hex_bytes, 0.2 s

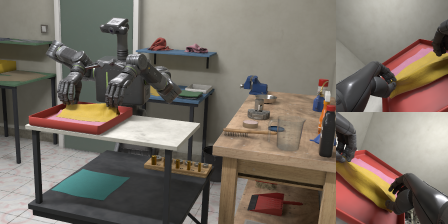R -382 398 1655, 3 95 -32, -26 -30 -92, 24, tips 15 27 124, 21 66 125, 4 67 125, -13 67 122, -28 69 109. L -216 385 1591, -21 95 -21, 34 28 90, 0, tips 16 -45 122, 22 -57 125, 4 -54 124, -12 -52 122, -28 -54 110. Base. Camera 767, 1 25 97, 100 -3 0

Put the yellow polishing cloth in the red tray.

7EE7EB8457E77EA7F7CC980B84F7F38007EB8008007F28008007F28008007F2800800800800800800800FFF800800800800800800800800800800800800800800800800800800
